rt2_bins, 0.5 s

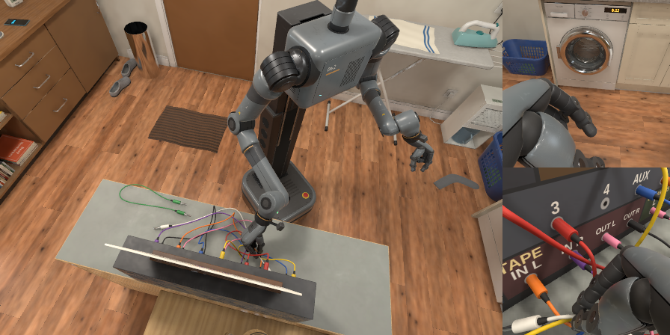R 411 -489 44, 53 0 -85, -22 -97 -14, 0, tips 17 39 125, 24 52 125, 6 44 67, -13 40 59. L 482 239 167, 48 -30 -83, -35 -93 14, 12, tips 17 -27 123, 25 -66 125, 6 -44 75, -13 -40 67. Base. Camera 594 -684 1076, -43 31 -85, 52 85 5

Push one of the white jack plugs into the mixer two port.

0 121 129 141 128 128 128 255 128 128 128 128 128 128 128 129 125 128 129 127 128 128 128 128 128 128 223 128 128 128 128 128 128 128 128 128 128 128 128 128 128 128
